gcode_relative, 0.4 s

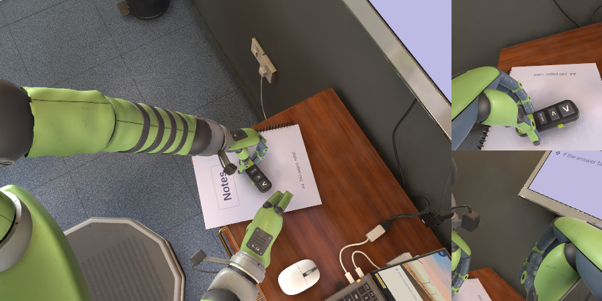R 641 -77 197, 62 34 -71, 62 34 71, 0, tips 22 48 91, 15 41 143, 6 33 81. L 649 52 41, -1 -26 -97, -98 -19 6, 28, tips 15 -21 147, 23 -64 144, 6 -65 144. Camera 485 -152 944, 14 28 -95, 88 -47 -1

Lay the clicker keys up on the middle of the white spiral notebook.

T1 G91 G1 X-4.0 Y-16.1 Z9.6
T2 G91 G1 X0.0 Y-0.3 Z-5.9 A0.6 B0.3 C-0.1 S13.6
